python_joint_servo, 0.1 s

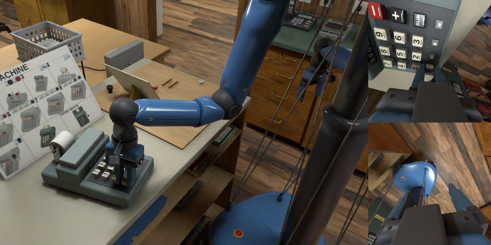R joints -1 -37 131 0 -94 1, 209 -215 875, 0 0 -100, 0 -100 0, 94. L joints 89 10 98 -6 -102 -137, 67 654 917, -10 11 -99, -73 -68 0, 26. Torso joints 760. Base. Camera -570 818 1636, 69 -38 -62, -46 -89 3
right.servo_j([-0.010, -0.650, 2.292, -0.001, -1.644, 0.009])
right.gripper.move(0.094)
left.servo_j([1.548, 0.181, 1.705, -0.103, -1.779, -2.394])
left.gripper.move(0.026)
torso.move(0.760)
base.move(0.000, 0.000, 0.000)

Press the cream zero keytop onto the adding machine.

right.servo_j([-0.008, -0.650, 2.292, -0.001, -1.643, 0.006])
left.servo_j([1.548, 0.181, 1.706, -0.102, -1.780, -2.394])
left.gripper.move(0.033)
